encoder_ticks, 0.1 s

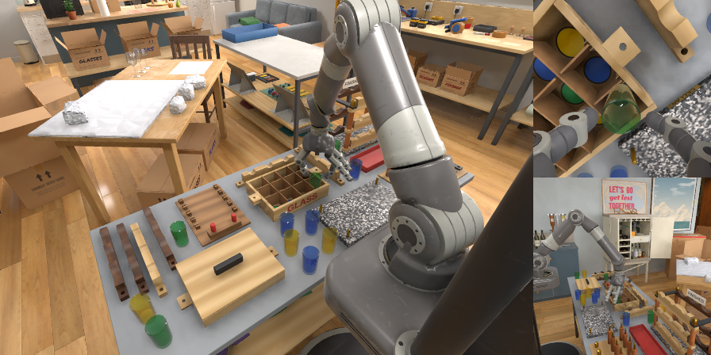R joints 9 38 -15 105 1 46 93, 560 -196 106, -2 -1 -100, -72 -69 2, 56, tips 0 -41 176, 30 120 161, 0 38 178, -30 122 159. Torso joints 796. Base. Camera -80 447 784, 66 -43 -62, -56 -82 -3
2150,2481,1875,3239,2063,2572,3104,56,0,-41,176,30,120,161,0,38,178,-30,122,159,796,0,0,2048

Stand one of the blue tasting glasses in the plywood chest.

2173,2465,1879,3227,2038,2603,3046,56,0,-42,176,30,124,158,0,39,178,-30,124,158,796,0,0,2048
